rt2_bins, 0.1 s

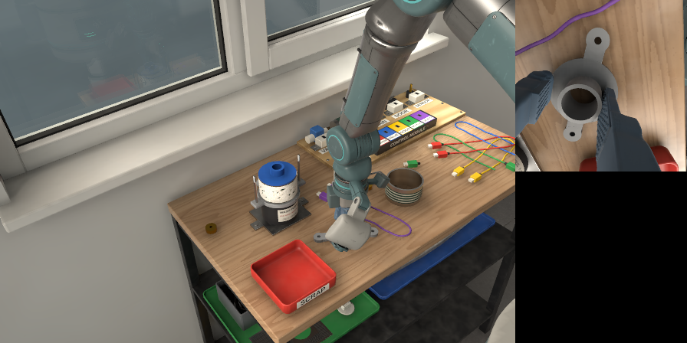R 543 -79 23, 0 0 -100, -85 53 0, 53. Camera 25 460 783, 67 -42 -61, -58 -81 -8

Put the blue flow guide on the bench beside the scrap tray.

0 127 129 131 128 128 128 106
